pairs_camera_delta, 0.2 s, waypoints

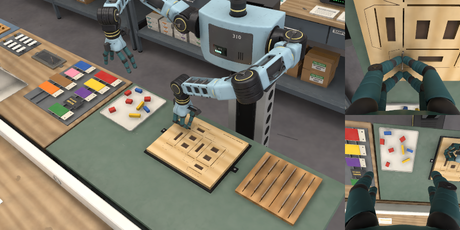R -221 -216 1489, 11 73 68, 81 34 -49, 112, tips 19 -66 131, 19 66 131, -19 66 131, -19 -66 131. L 53 38 1553, 8 72 69, -65 56 -51, 0, tips 19 7 131, 19 -7 132, -19 -5 131, -19 7 131. Base. Camera 1124, -10 -73 -68

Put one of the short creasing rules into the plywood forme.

R: position x=+0 y=+0 z=+0 rotation rx=+0.0 ry=-0.1 rz=+0.1 | L: position x=+0 y=+0 z=+0 rotation rx=+0.1 ry=+0.0 rz=+0.0 grip=+6 thumb thumb_x=+0 thumb_y=+6 thumb_z=+0 index index_x=+0 index_y=-6 index_z=+0 middle middle_x=+0 middle_y=-7 middle_z=+0 ring ring_x=+0 ring_y=+5 ring_z=+0
